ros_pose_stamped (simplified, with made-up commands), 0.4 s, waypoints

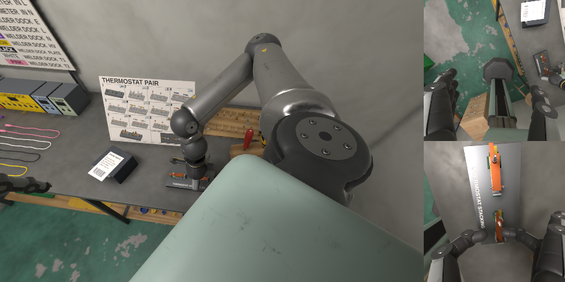R 323 -262 50, 4 -4 -100, 50 -87 5, 21, tips 0 -20 129, 23 100 132, 0 18 131, -23 102 129. L 398 103 402, 0 0 -100, 0 -100 0, 126, tips 0 76 145, 23 -74 147, 0 -74 147, -23 -74 147. Base. Head -52 52. Camera 101 -60 674, 38 -48 -79, -79 -62 0
right_pose: {position: {x: 0.3229, y: -0.2625, z: 0.0503}, orientation: {x: 0.966, y: 0.257, z: 0.013, w: 0.024}}
right_gripper: {position: 0.0209}
right_thumb: {thumb_x: 0.0000, thumb_y: -0.0202, thumb_z: 0.1290}
right_index: {index_x: 0.0230, index_y: 0.0996, index_z: 0.1318}
right_middle: {middle_x: 0.0000, middle_y: 0.0184, middle_z: 0.1309}
right_ring: {ring_x: -0.0230, ring_y: 0.1021, ring_z: 0.1293}
left_pose: {position: {x: 0.3981, y: 0.1025, z: 0.4020}, orientation: {x: -1.000, y: 0.000, z: 0.001, w: 0.000}}
left_gripper: {position: 0.1261}
left_thumb: {thumb_x: 0.0000, thumb_y: 0.0757, thumb_z: 0.1449}
left_index: {index_x: 0.0230, index_y: -0.0740, index_z: 0.1466}
left_middle: {middle_x: 0.0000, middle_y: -0.0740, middle_z: 0.1466}
left_ring: {ring_x: -0.0230, ring_y: -0.0740, ring_z: 0.1466}
base: {forward: 0.0000, left: 0.0000, turn_left: 0.000}
head: {pan: -0.907, tilt: 0.909}

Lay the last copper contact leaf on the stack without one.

right_pose: {position: {x: 0.3208, y: -0.2607, z: 0.0461}, orientation: {x: 0.966, y: 0.257, z: 0.013, w: 0.024}}
right_gripper: {position: 0.0210}
right_thumb: {thumb_x: 0.0000, thumb_y: -0.0200, thumb_z: 0.1299}
right_index: {index_x: 0.0230, index_y: 0.1032, index_z: 0.1279}
right_middle: {middle_x: 0.0000, middle_y: 0.0185, middle_z: 0.1311}
right_ring: {ring_x: -0.0230, ring_y: 0.1022, ring_z: 0.1292}
left_pose: {position: {x: 0.3980, y: 0.1024, z: 0.4021}, orientation: {x: -1.000, y: 0.000, z: 0.001, w: 0.000}}
base: {forward: 0.0002, left: 0.0002, turn_left: 0.000}
